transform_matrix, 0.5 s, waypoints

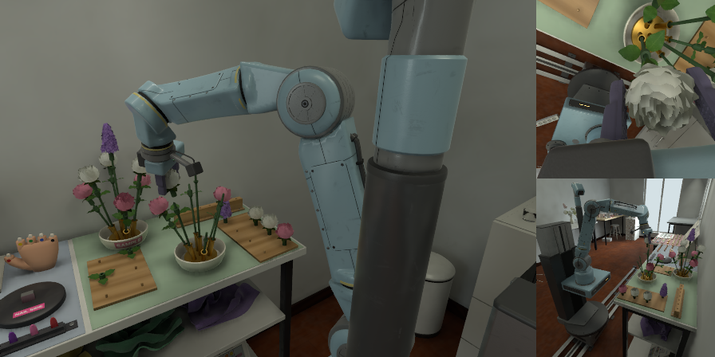R 513 181 258, 25 -9 -96, 63 -74 23, 51. Base. Camera -179 392 534, 76 -55 -35, -59 -81 0
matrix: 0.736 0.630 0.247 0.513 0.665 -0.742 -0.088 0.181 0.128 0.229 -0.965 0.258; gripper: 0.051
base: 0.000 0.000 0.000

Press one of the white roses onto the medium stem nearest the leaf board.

matrix: 0.736 0.629 0.251 0.519 0.664 -0.743 -0.085 0.183 0.133 0.229 -0.964 0.245; gripper: 0.042
